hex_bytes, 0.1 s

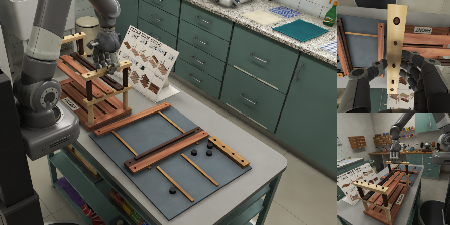R -213 826 1440, -2 100 4, -67 -5 74, 30, tips 0 -27 175, 30 26 178, 0 26 178, -30 26 178. Base. Camera 1131, 4 59 81, 100 -8 0

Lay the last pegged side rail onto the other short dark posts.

8027FB81B800800800E57800800800800800800800800800800800800800800800
